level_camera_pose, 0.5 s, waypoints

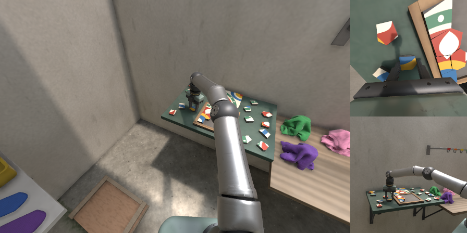R 124 640 741, 0 100 1, 67 1 -74, 44. Camera 665, 0 70 72, 100 0 0
R531660435500600501567501426044

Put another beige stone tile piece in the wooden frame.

R531656434500600501569501428039
